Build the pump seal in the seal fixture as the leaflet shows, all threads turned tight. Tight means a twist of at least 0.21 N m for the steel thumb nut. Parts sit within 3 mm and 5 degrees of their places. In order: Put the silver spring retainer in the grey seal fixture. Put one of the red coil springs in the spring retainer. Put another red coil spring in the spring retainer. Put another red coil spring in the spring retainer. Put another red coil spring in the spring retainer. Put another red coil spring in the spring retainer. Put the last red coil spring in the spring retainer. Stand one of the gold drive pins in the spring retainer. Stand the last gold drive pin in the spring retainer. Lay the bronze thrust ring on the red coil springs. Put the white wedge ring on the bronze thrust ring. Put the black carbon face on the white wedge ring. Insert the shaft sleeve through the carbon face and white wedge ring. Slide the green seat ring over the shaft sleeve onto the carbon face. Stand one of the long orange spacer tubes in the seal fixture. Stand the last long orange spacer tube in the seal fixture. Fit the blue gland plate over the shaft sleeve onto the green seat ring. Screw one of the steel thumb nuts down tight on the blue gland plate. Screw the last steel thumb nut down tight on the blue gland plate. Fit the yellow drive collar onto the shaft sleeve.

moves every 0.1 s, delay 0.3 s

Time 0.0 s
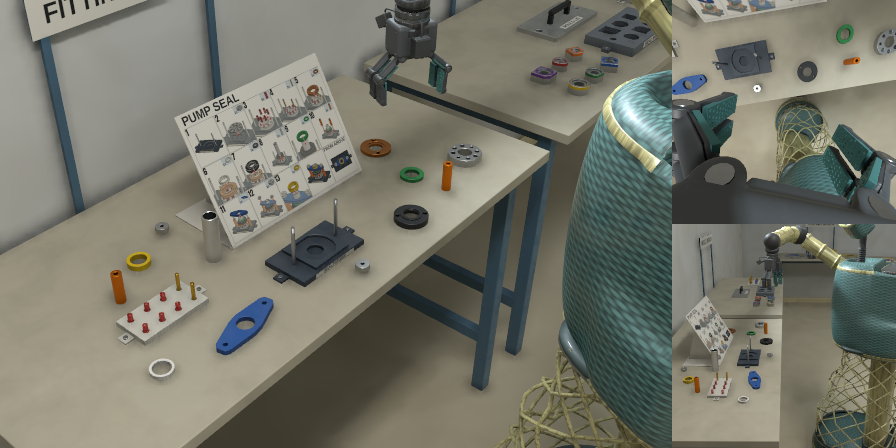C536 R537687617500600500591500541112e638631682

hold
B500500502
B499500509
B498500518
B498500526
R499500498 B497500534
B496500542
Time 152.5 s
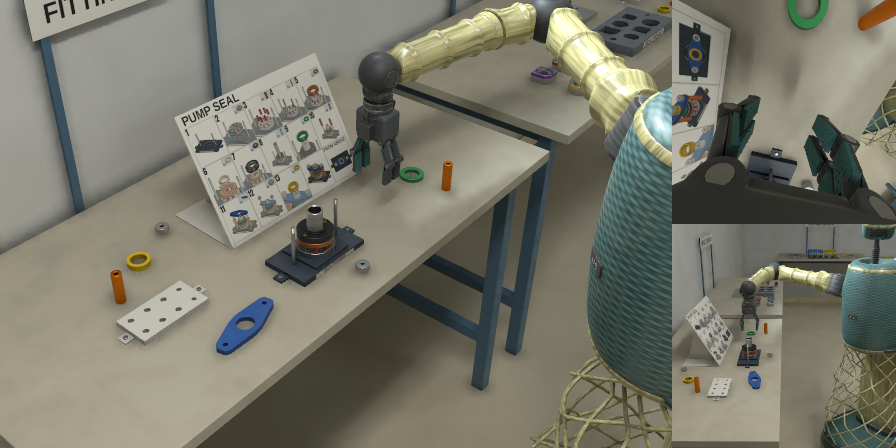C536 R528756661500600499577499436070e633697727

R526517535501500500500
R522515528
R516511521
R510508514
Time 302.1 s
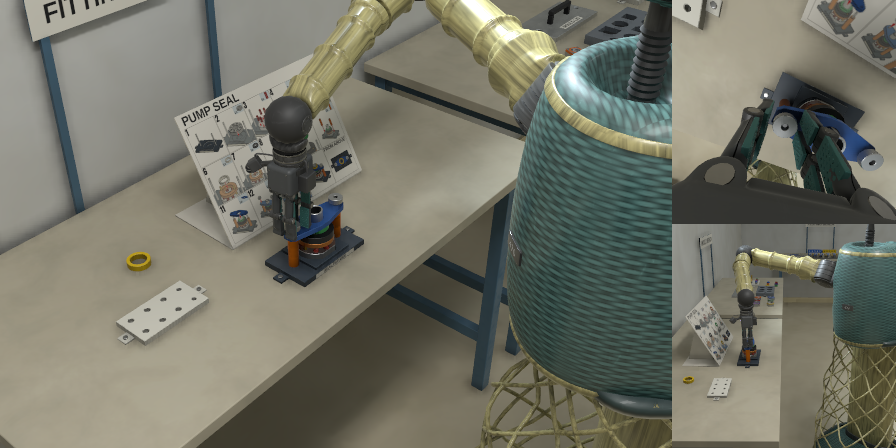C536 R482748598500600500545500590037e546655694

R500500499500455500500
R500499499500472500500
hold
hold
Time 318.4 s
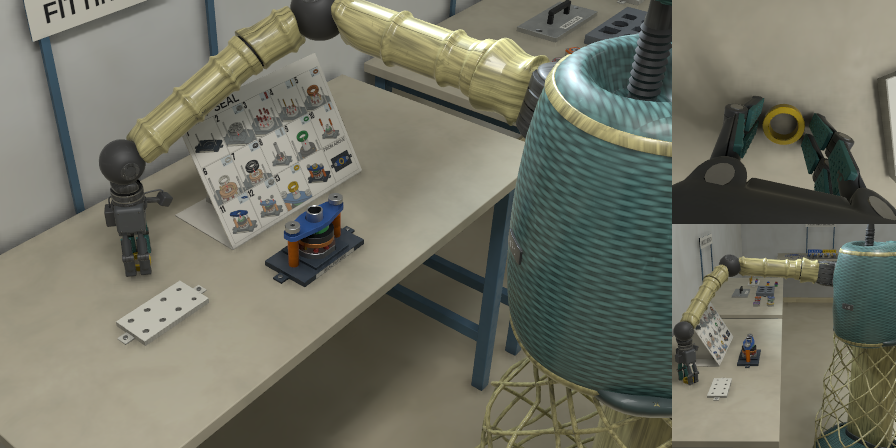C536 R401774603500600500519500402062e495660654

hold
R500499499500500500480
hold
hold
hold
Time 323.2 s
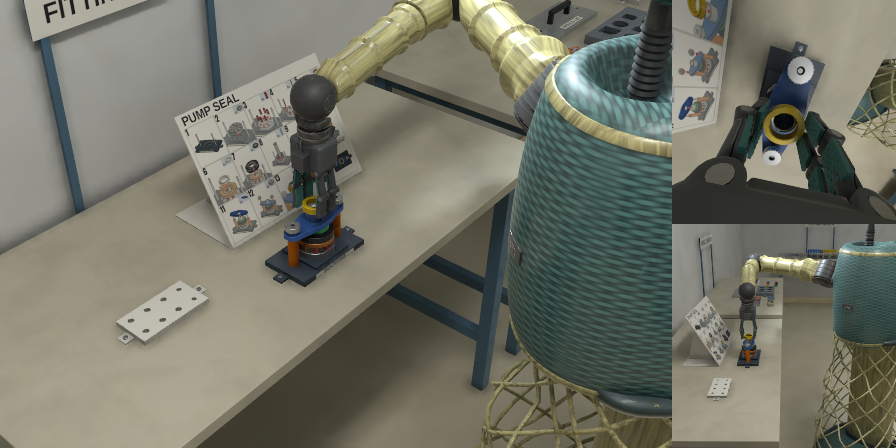C536 R493745611500600499577500436048e570670703

R500505499
R500505499
R500505500
R500505500
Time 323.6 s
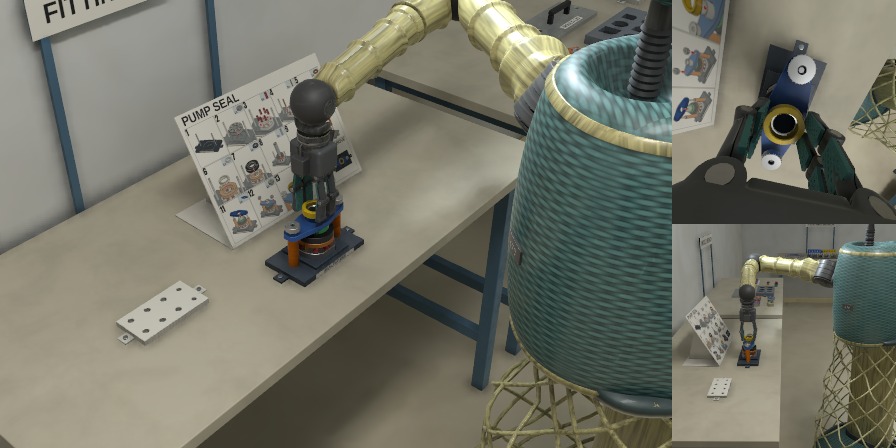C536 R492747611500600499577500436048e569670702

R501504499
R500503499
hold
hold
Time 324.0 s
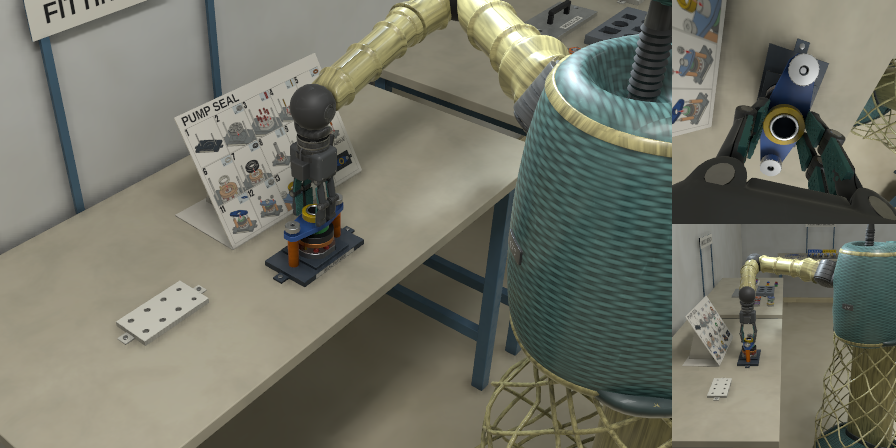C536 R493749611500600499577500436048e569670702

R500500499500500500510
R500500499500500500508
hold
hold
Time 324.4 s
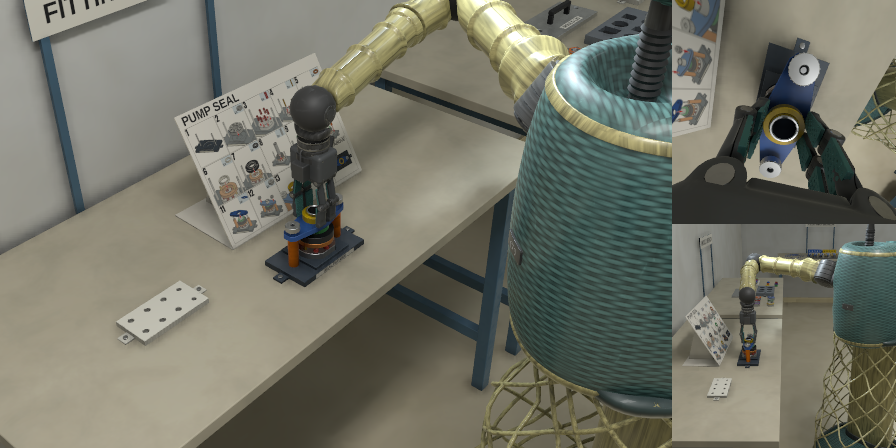C536 R492750611500600499577500436048e569670702

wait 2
R500493500500500500524
R500485501
R498474506
R494466514
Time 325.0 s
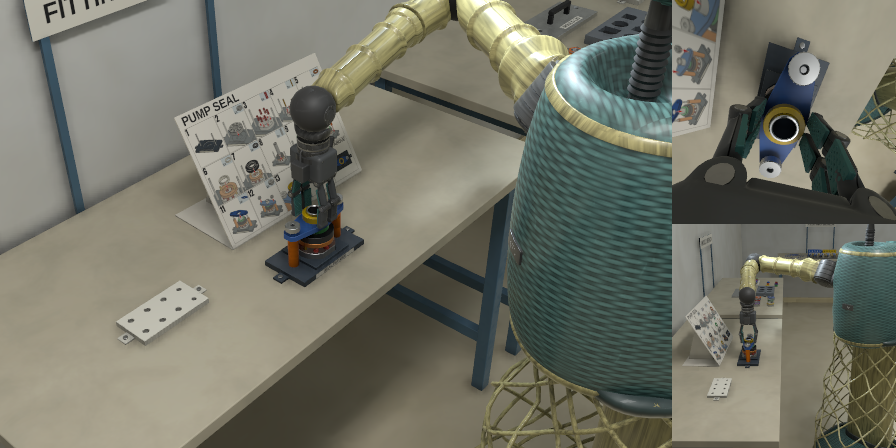C536 R492750611500600499577500436056e568670702

R490462524
R487462532
R485466534
R485470533
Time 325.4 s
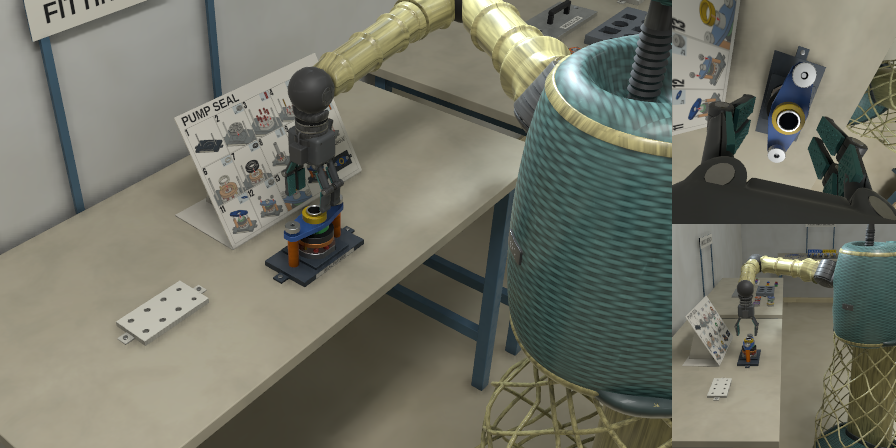C536 R490737616499600499577500436080e575673704

R488475528
R491481522
R494488515
R496494508
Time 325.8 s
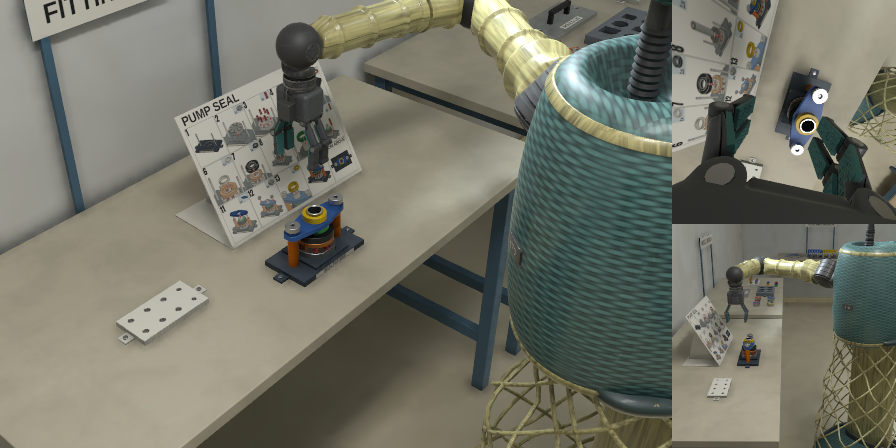C536 R485724629500600498577499436080e579676704

R497497504
R499499501501500500500
hold
hold
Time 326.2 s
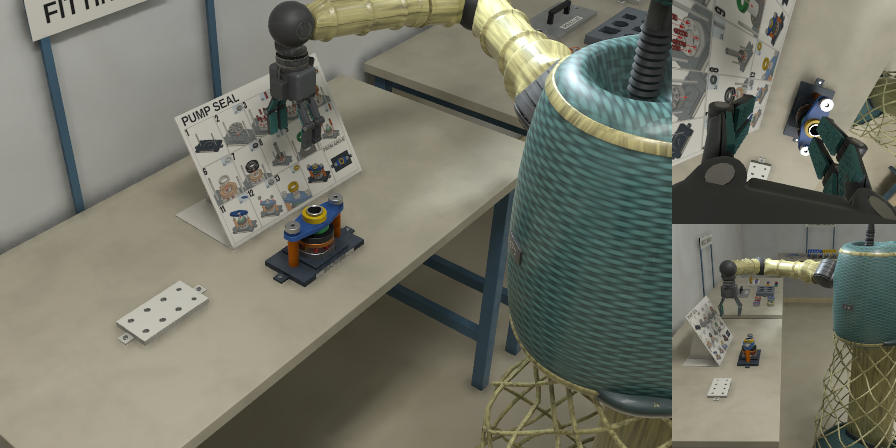C536 R481718636500600499577499436080e580676704

hold
hold
hold
hold
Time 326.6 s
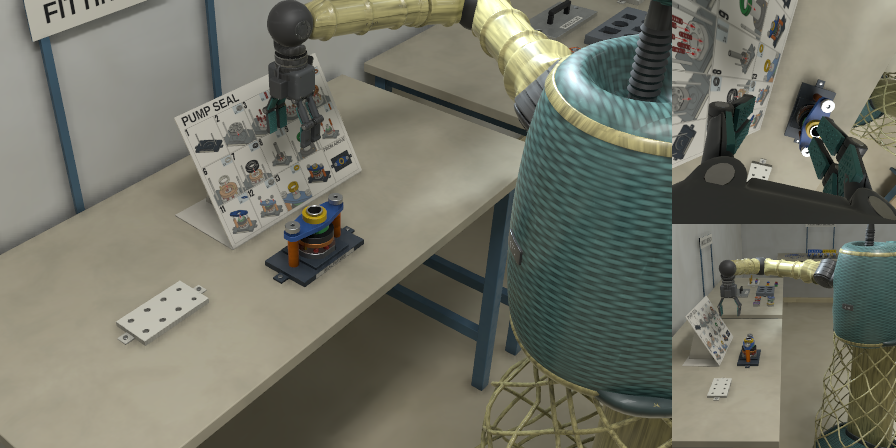C536 R481718637500600499577500436080e580676704

hold
hold
hold
hold
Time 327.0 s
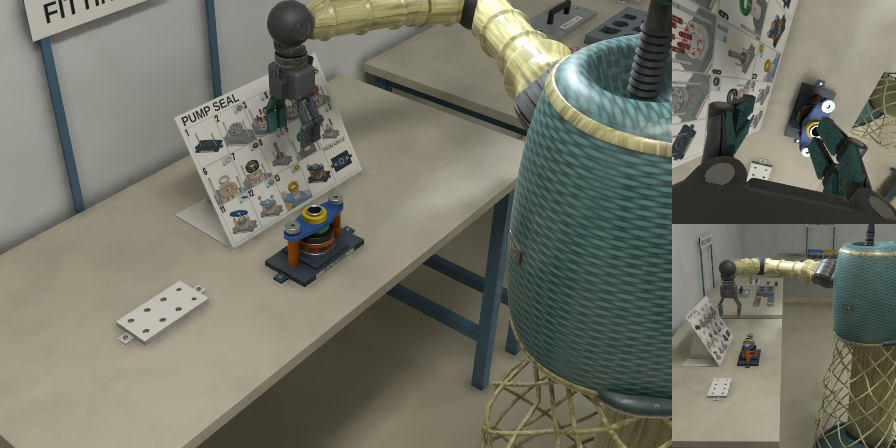C536 R481718637500600499577500436080e580676704

hold
hold
hold
hold
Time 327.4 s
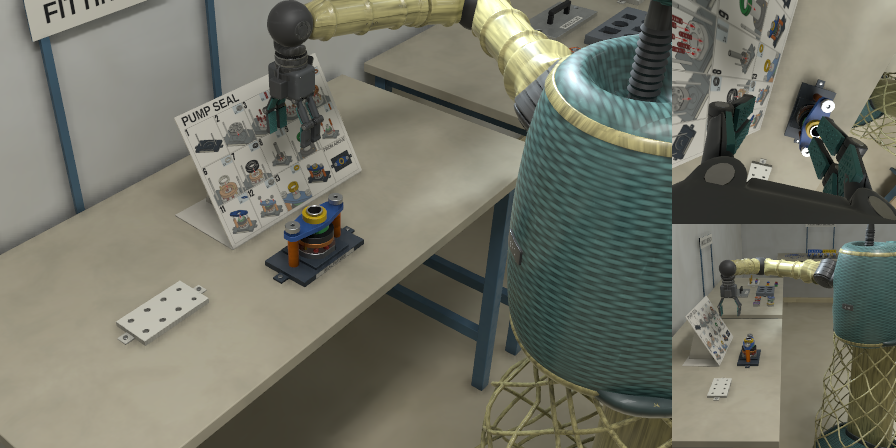C536 R481718637500600499577500436080e580676704

done
